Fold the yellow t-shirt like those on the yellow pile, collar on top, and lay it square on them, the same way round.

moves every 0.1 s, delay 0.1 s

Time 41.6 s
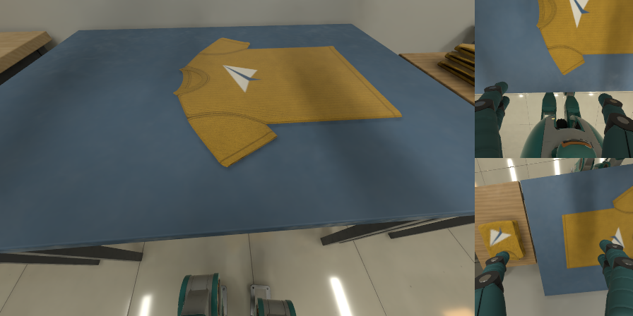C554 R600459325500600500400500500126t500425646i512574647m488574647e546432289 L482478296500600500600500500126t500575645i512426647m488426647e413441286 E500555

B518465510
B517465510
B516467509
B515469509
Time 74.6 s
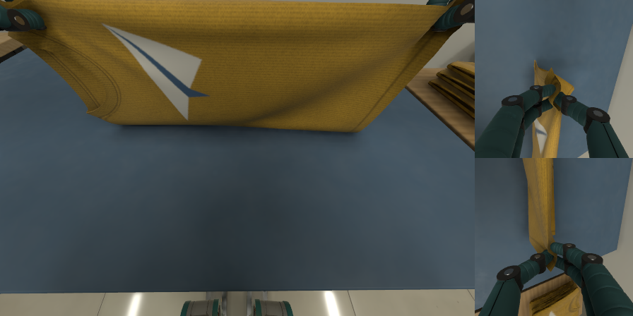C554 R554511303499589546499454589000t500491645i512503647m488504646e626456258 L445511303500589546499454589000t500508645i512495646m488494646e374448256 E500555

hold
hold
R500499500
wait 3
R500500500499500500500 L500500499499500500500
R500501498 L500501498
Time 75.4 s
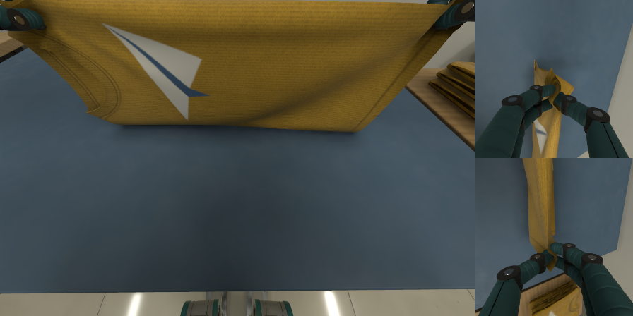C554 R554511303499589545499455589000t500491645i512503647m488504646e626456258 L445511302500589545499455589000t500508645i512495646m488494646e374448256 E500555

R500502496498500500500 L500501496498500500500
R500503495496500499500 L500502494496500500500
R500503493494500499500 L500503493495500500500
R500505491494500500500 L500505492494500500500
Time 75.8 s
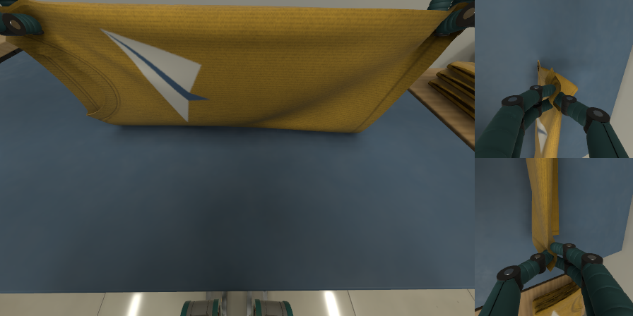C554 R554512301500592540499460592000t500491645i512503647m488504646e626456259 L445512300500591541499459591000t500507645i512495646m488494646e374448256 E500555

R501506490493500500500e500497499 L500506490493500500500
R501508488492500500500e500498500 L500507488492500500500
R500508489493500500500e500501501 L500508488493500500500
R500511489494500500500 L500510489493500500500
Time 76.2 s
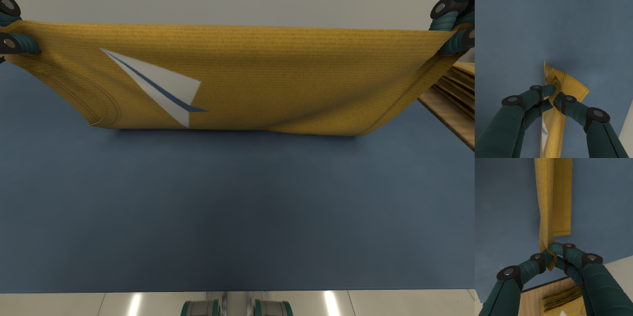C554 R554515296500595530499470595000t500491645i512503647m488504646e626456259 L445515295500595530499470595000t500507645i512495646m488494646e374449257 E500555

R500510489494500500500 L500509489494500500500
R500510489495500500500 L500510489495500500500
R501511490496500500500 L500511489495500500500e500501500
R500512490496500500500 L500512490496500500500
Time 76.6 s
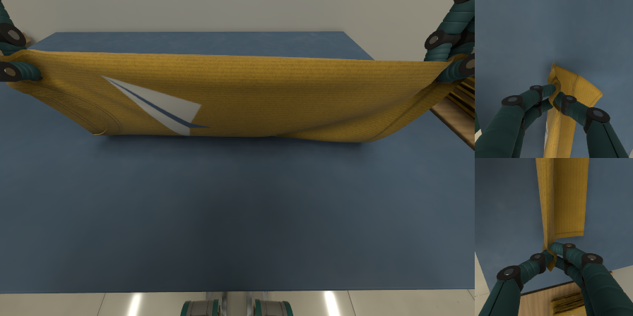C554 R554520291500597523499477597000t500491645i512503647m488504646e626458259 L445520290500597522499478597000t500507645i512495646m488494646e375450257 E500555

R500514490496500500500 L500513491497500500500
R500516490496500500500 L500516490497500500500
R500515491497500500500 L500516491497500500500
R500516491498500500500 L500516491497500500500
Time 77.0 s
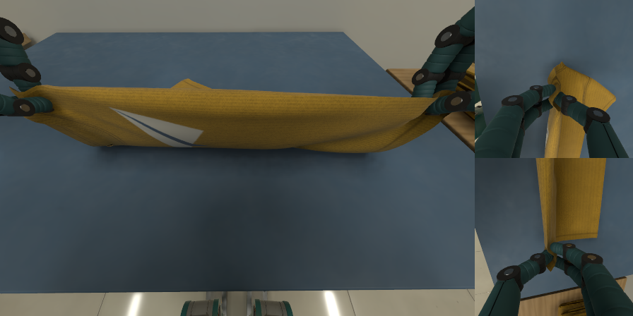C554 R554527286500598518499482598000t500491645i512503647m488504646e626461258 L445526286500598518499482598000t500507645i512495646m488494646e375453257 E500555

R500517491498500500500 L500517491498500500500
R501517492498500500500 L500518492498500500500
R501517493498500500500 L499517492
R500518492 L499517492499500500500
